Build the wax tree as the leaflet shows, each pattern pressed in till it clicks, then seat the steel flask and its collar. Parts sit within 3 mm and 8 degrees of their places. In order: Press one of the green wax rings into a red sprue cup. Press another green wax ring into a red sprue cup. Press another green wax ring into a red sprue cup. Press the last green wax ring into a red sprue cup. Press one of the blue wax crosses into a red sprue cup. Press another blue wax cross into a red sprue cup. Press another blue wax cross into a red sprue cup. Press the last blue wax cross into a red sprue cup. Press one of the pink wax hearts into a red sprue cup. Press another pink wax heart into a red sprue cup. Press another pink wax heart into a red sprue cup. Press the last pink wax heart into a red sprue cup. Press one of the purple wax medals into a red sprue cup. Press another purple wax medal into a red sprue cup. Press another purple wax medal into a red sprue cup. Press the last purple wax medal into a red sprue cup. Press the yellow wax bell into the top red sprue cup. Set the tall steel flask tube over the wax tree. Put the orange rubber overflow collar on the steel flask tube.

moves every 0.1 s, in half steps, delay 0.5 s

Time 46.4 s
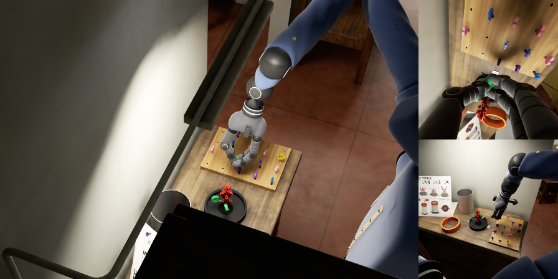C551 R526888546478595480597521491000t500496675i515507677m485503677e619782642

R514506452539454486500
R507508452536456486500
R501510451534458482500
R496514450533462481500e406478368
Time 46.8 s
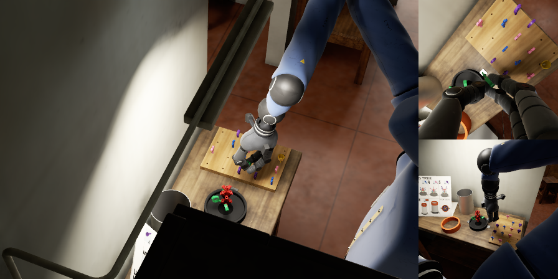C551 R534886539482598506591515539000t500496675i515507677m485503677e599764625

R490518449528468484500e422474360
R485524445521474488500e444462353
R482526452512484492500e468458368
R480526470505494497500e486466406
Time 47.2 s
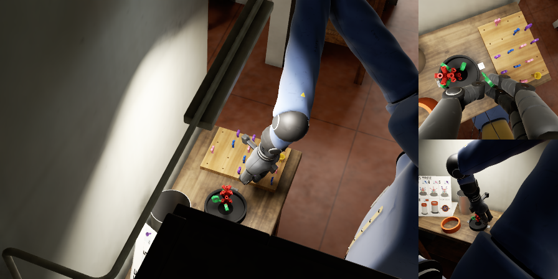C551 R537888530485595527572492569000t500496675i515507677m485504677e577753600

R483520489e497482452
R486514497e497496485
R490508499
R494504499
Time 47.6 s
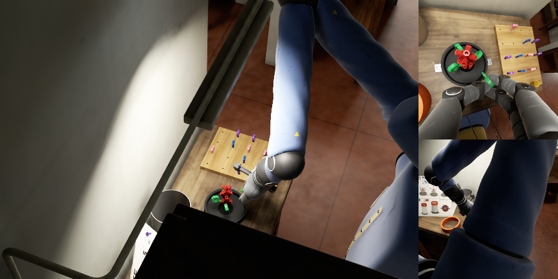C551 R534893520488590541554471579000t500496675i515507677m485503677e560746569

R498502497
hold
R499498496
hold
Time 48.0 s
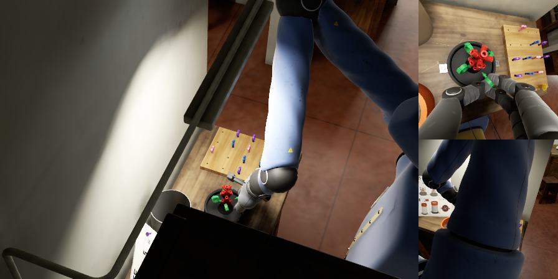C551 R531897518488590542552470580000t500496675i515507677m485503677e558741555

hold
hold
hold
hold
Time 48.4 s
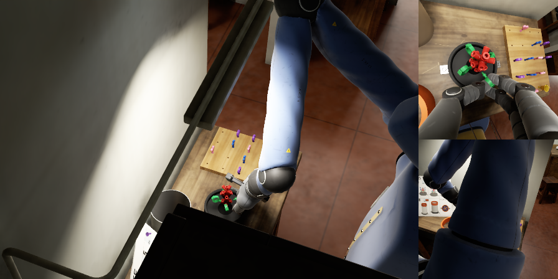C551 R530898518488590542552470580000t500496675i515507677m485503677e557742555

R499500498502502496500
R498502497504504492500
R492506496503502493500
R491508497
R490508499
R492506498
R493504497
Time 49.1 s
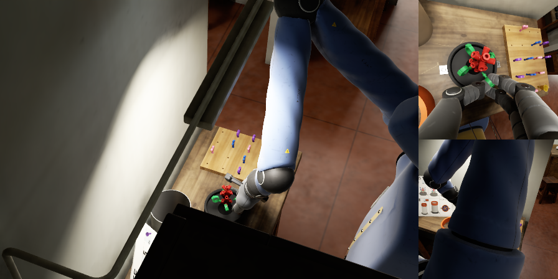C551 R530898518490590543553468579000t500496675i515507677m485504677e557742554

R498500497
hold
hold
R496502498
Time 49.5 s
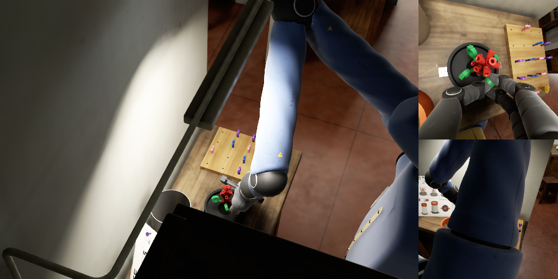C551 R528900518493590543552467578000t500496675i515507677m485504677e555744553

R489508498
R488510496
R486510497
R487510499
Rt500522487
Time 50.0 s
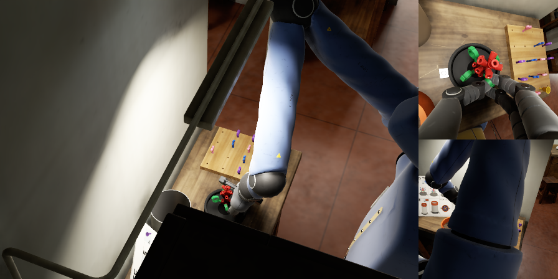C551 R527901518492590543552467578000t500496675i515507677m485504677e554745553

R493504500
R497500499
R500498500
R502498499
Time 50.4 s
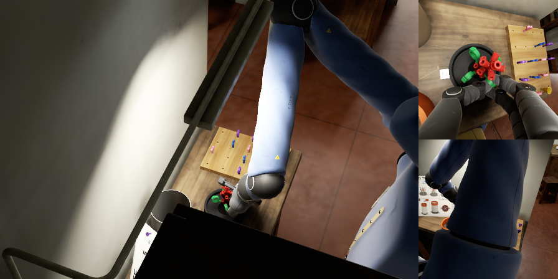C551 R526901517493590544552466578000t500497674i515508677m485504677e553746552

R502498499
hold
hold
Rt500512494i500490496m500490496
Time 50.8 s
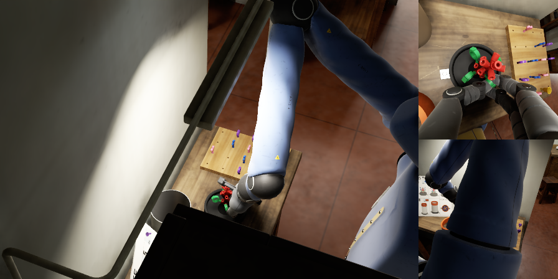C551 R526901517493590544552466578000t500497674i515508677m485504677e553746552

Rt500501500i500499500m500499500
Rt500499500i500502500m500501500
Rt500497500i500503500m500502500
Rt500496499i500504499m500503499
Rt500490500i500509500m500509500
Rt500489502i500511501m500510501
Rt500489502i500511501m500509501
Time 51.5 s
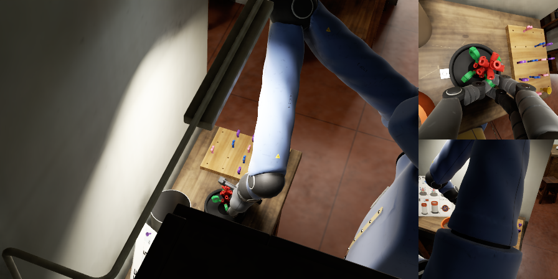C551 R527901517492590543552467578000t500496675i515509677m485505678e554746553

Rt500493502i500503501
Ri500498500
R508492497
R517480496i500497500
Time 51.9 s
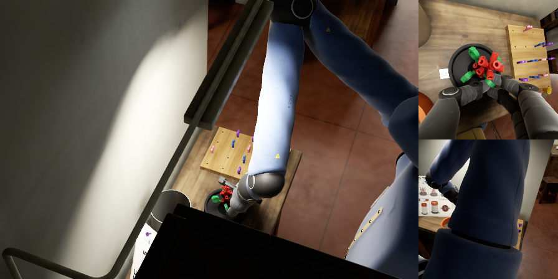C551 R527901518492590543552467578000t500490674i515514677m485510677e553746553

R525464498498502501500
R531450503495508503500e545462528
R529444515488518508500e568448549
R519446521478532514500e583458586
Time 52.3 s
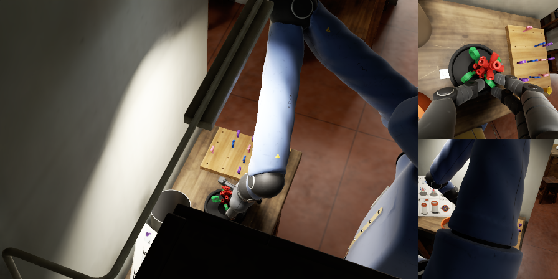C551 R527901518492590543552467578014t500481676i515519678m485517678e554746553

R510450529472544519500e590480622
R502460532469550518500e586504642
R499466534465552516500e590520644
R500474536464552514500
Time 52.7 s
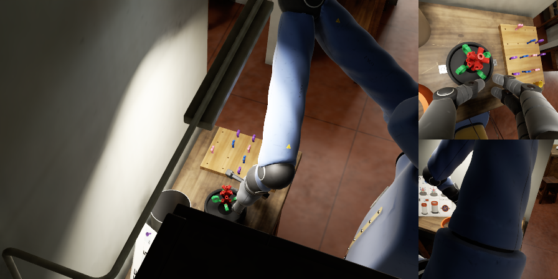C551 R532893518492591541556470577014t500481677i515517678m485517678e560740556

R500480540464554511500
R500490543465556509500
R496498545463558505500e593572633
R498506547461558502500e597582625
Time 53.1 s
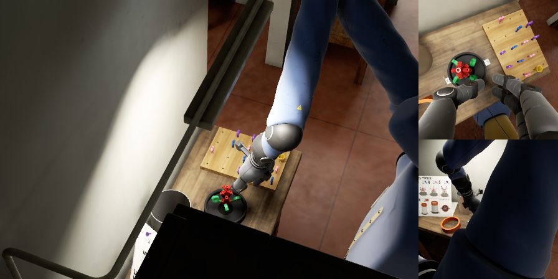C551 R534884524490596524581493559014t500481677i515517678m485517678e578734578

R500514548458560499500e598594620
R499518549456562495500e601602613
R499520549456560491500
R499520549455560486500
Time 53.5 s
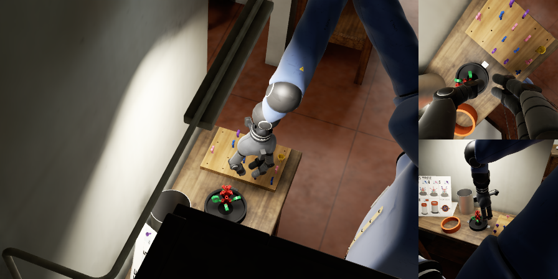C551 R533881533488599503597511521014t500481677i515517678m485517678e597743607

R499522549456560484500
R499522549456558481500e592600559
R499522549460552479500
R499524549465542480500
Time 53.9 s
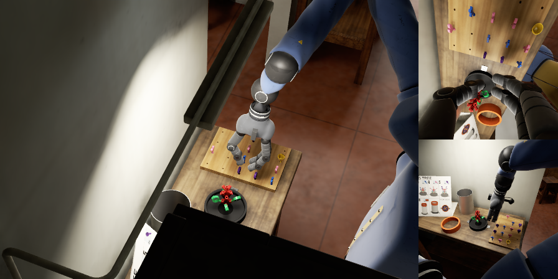C551 R533884543486596478596508473014t500481677i515517678m485517678e617761631

R499528549475530483500
R498528540485516491500
R500526522
R500520507500502500500
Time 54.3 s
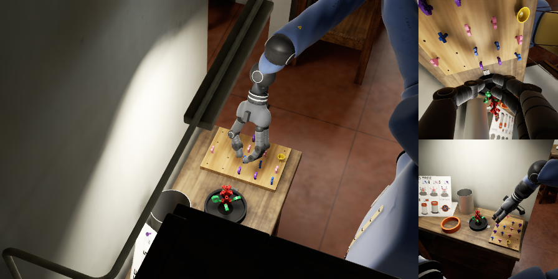C551 R532889554483588455575482437014t500481677i515517678m485517678e636783647

R502510499
R501502497
hold
hold
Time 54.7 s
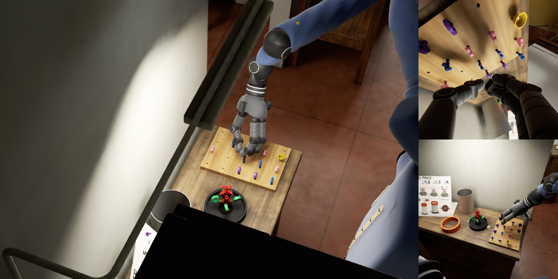C551 R532895563482581443559463429014t500481677i515517678m485517678e647796652

hold
R501506497t500501500e504500502
R502516496500502500500t500505498i500497499m500497499e501506502
R501522494500504500500t500502499i500499500m500499500
R499522496t500500501
R501522497t500498501m500501501
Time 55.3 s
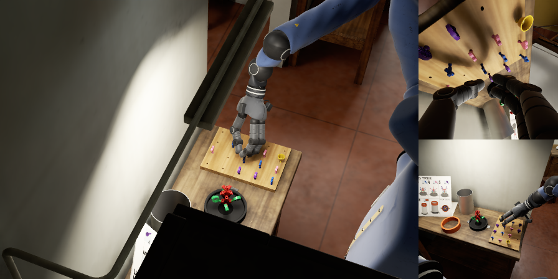C551 R532897564482581444559463428014t500481677i515517678m485517678e647798653

R501518497
hold
R501500497
hold
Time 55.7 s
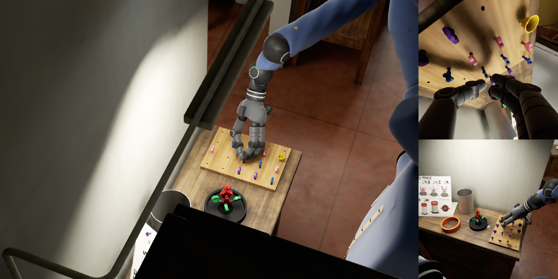C551 R532901563481581444558463427009t500484675i515516678m485516677e646799653

hold
Rt500505500i500496500m500495500
hold
Rt500505500i500496500m500494500
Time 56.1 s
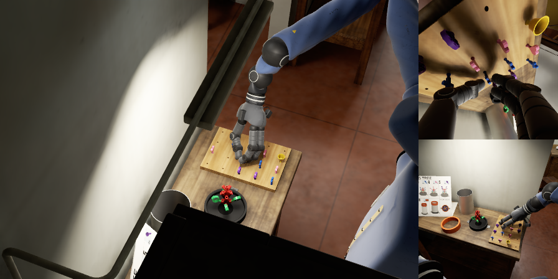C551 R532904563481581444558463427012t500482677i515516678m485517678e645801654

Rt500505500i500496500m500494500
Rt500505500i500496500m500494500
Rt500504500i500495500
R501490497t500504498i500497499m500496498
R501476497t500514493i500489495m500490495
R498458494500502500500t500523486i500481490m500483490
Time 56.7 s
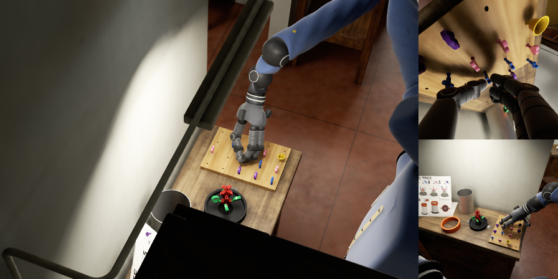C551 R532904563481581444558463427003t500487677i515513678m485512678e646801654

R492442488499506496500t500525485i500479489m500482490e503474493
R484438479497518485500i500478489m500483491e486466490
R473448470496536472500t500522487e463470488
R467458462492550459500e448476486
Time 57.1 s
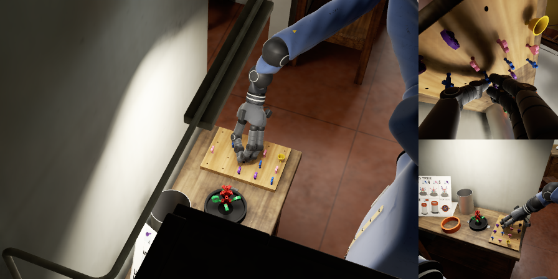C551 R532904563481581444558463427000t500490677i515511679m485507678e646801654

R466468460491558453500i500478489e440482485
R467474462491562453500t500522488e444482484
R467474462494562454500e441486484
R466476460494562454500e439490483
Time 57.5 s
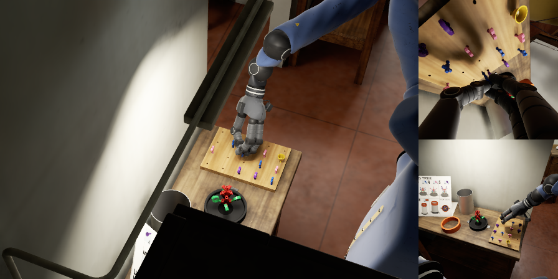C551 R530894562481581445551460424000t500494674i515510678m485502675e645795652

R465478458494562454500e437492481
R465482461496564454500e439492480
R465486458496564454500e438494479
R465492458497564456500
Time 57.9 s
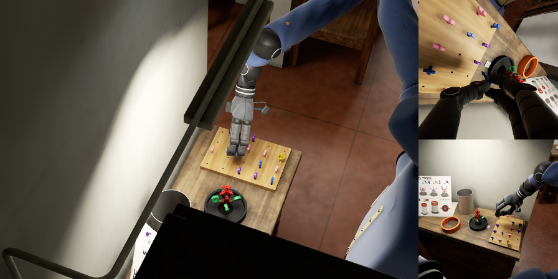C551 R523887554485583447502447415000t500494674i515510678m485502675e633790649

R465502458499562458500
R466516460499554465500
R471532459500542474500
R484536465500526486500e459522489
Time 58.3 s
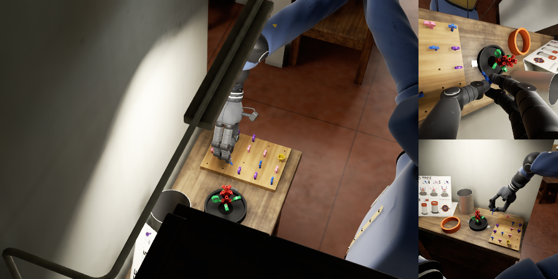C551 R516883546490586449448452429000t500494675i515510678m485502675e619787644

R500532471
R510522482500502500500i500477488
R511514488
R508506490
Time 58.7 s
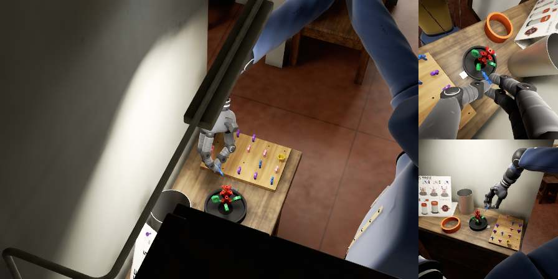C551 R508884538495587451411474462000t500494675i515510678m485502675e605788639

R506504491
hold
R504500495
hold
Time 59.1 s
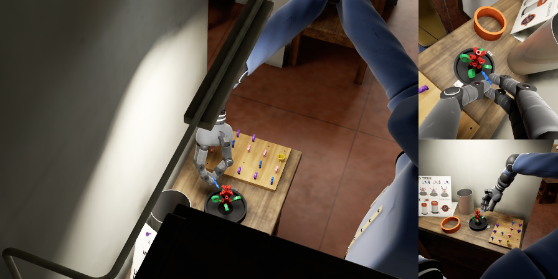C551 R507891532496588452406480473000t500494675i515510678m485502675e599792638

hold
hold
hold
hold
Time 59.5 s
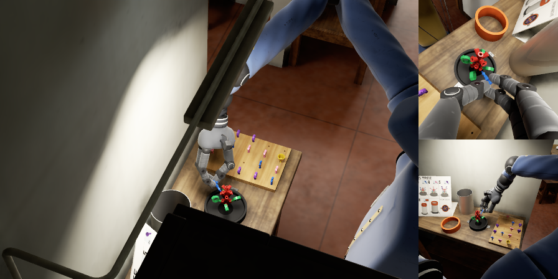C551 R508892531495588452406480473000t500494675i515510678m485502675e598793638

R501498497
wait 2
R502498496501502502500
R504498495502504506500
R506500494t500521488i500476487
R506504491499502503500
R508506490
R508508490
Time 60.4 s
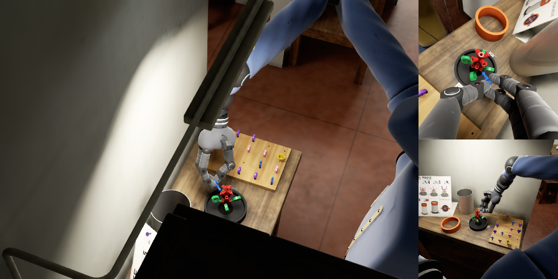C551 R508893531495588452406480473000t500494675i515510678m485502675e598793638

hold
hold
hold
R506502494
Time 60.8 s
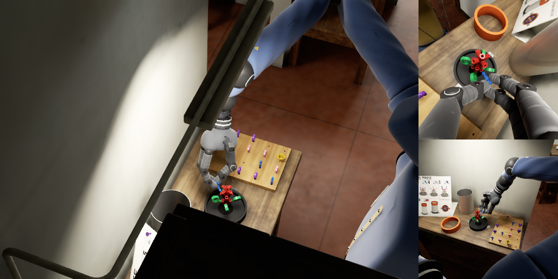C551 R509893530492588452406477475000t500494675i515510677m485502675e600794639

R509508489
R509508489
R511510488t500520489e499500498
Re497504499
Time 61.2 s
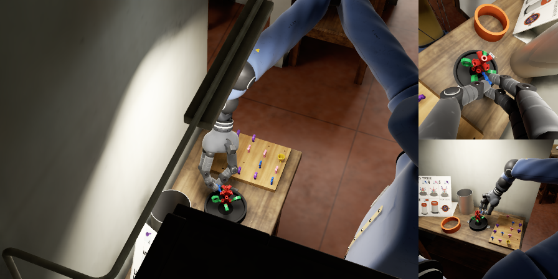C551 R510894529492587452406477475000t500494675i515510677m485502675e600795639

hold
R506504494
R502500496
R501498497
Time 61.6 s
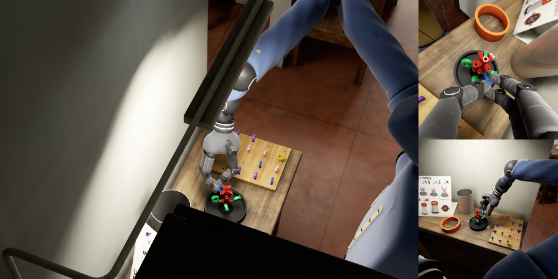C551 R511895529491587452406477475000t500494674i515510677m485502675e600795640

R499496498
hold
hold
Rt500515493i500481491m500488495
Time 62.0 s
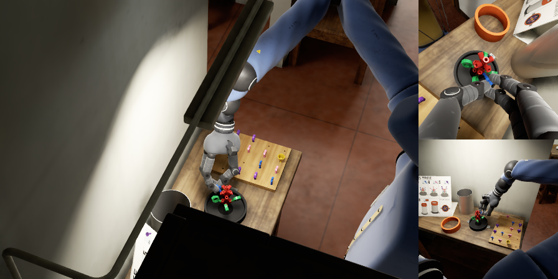C551 R511895529491587452406477475000t500494674i515510677m485502675e600795640

Rt500505498i500493497m500496498
Rt500499500i500501500m500501500
Rt500498500i500502500m500502500
R501498497t500497500i500503500m500503500
Rt500497500i500503500m500503500
Rt500497500m500503500
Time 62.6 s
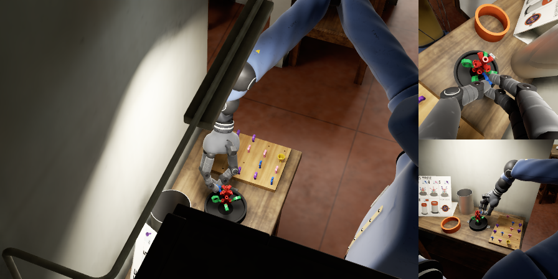C551 R510895529492587452406477475000t500493675i515510677m485502676e600795639

Rt500497500
Rm500502500
Rt500497501i500499500m500505501
R499496498t500497501m500506502
R496488505t500497501i500500501m500506502
R491476511i500501500
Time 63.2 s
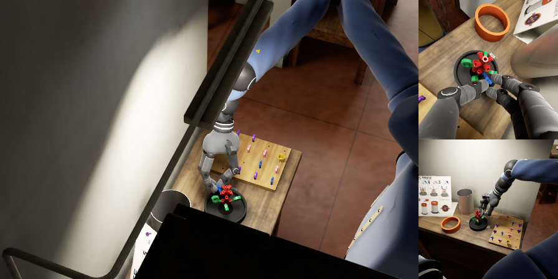C551 R510895529492587452406477475000t500489675i515515678m485507676e600795639

R488460522501498502500
R491450530501492504500e526472502
R508450531502476513500m500501500
R525458527502462525500
R538470528502450532500
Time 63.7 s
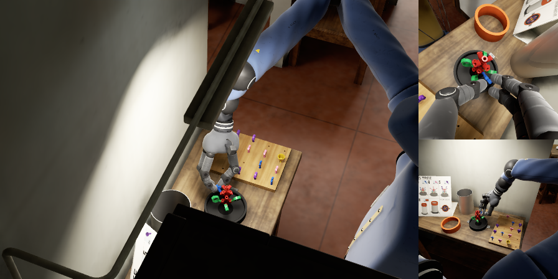C551 R510894529492587452406477475005t500485676i515514678m485512677e600794639

R544482526504442536500e564494520
R545494528505438540500e569498521
R547504524505440540500e570506523
R548510526505440540500
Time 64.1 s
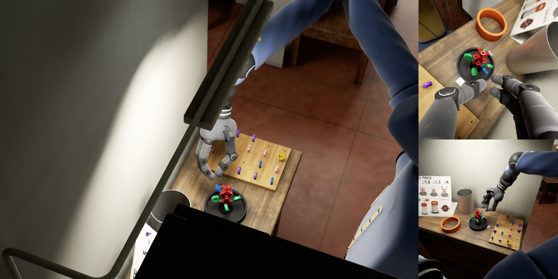C551 R509885535491587452409473467007t500485676i515515678m485514678e605789640

R546516527506438542500
R545520525508440541500
R544520524508440541500e563520519
R544518524509440542500e566520516
